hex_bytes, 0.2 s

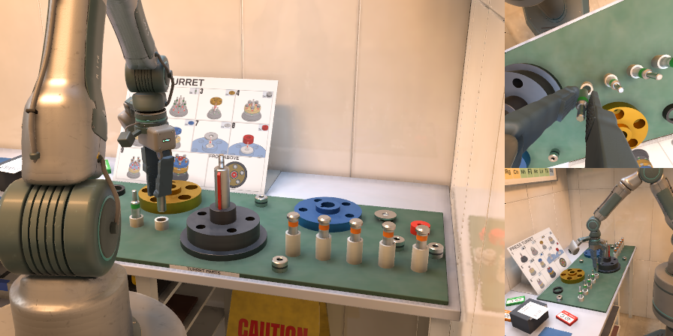R -210 457 1148, 0 100 0, -60 0 80, 18. Base. Camera 556, 0 34 94, 100 1 0

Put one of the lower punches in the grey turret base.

7CA70E7247E280697EE2E800800800
